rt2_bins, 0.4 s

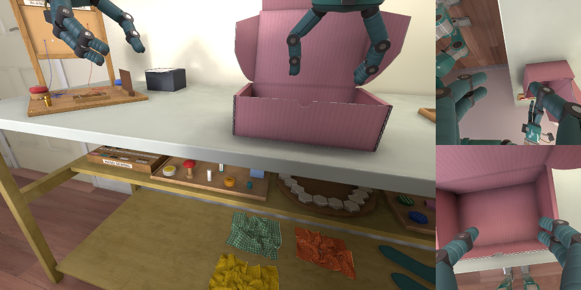R 589 -41 902, 36 -1 -93, -11 -99 -3, 84, tips 0 -51 146, 12 50 146, -12 50 147. L 484 284 936, -1 -64 -77, 98 -14 10, 59, tips 0 39 146, 12 -38 147, -12 -38 147. Base. Head 17 25. Camera 183 27 936, 86 26 -43, 29 -96 0

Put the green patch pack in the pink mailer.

0 128 120 127 128 130 131 81 128 126 128 128 130 128 128 130 128 127 127 128 128 128 128 134 128 128 128 128 128 128 128 128 128 128 128 128 128 128
